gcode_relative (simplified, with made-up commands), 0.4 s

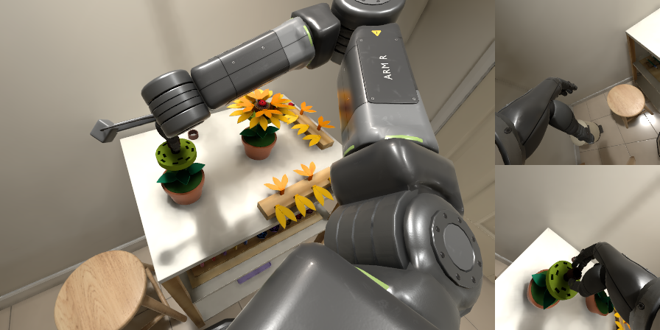R 453 -236 1007, 15 -12 -98, 93 -31 18, 23, tips 15 27 124, 24 65 125, 6 64 125, -10 41 62, -21 39 57. L 415 260 1096, 0 -1 -100, -99 17 0, 96, tips 15 12 123, 21 -106 124, 4 -106 125, -13 -107 122, -28 -104 102. Base. Head -47 46. Camera 73 -58 1364, 44 -51 -74, -73 -69 4

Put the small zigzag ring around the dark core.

T1 G91 G1 X1.9 Y-0.3 Z-1.7 A2.4 B7.2 C0.2 S21.3
T1 M100 (thumb) 0.2 -2.3 0.3
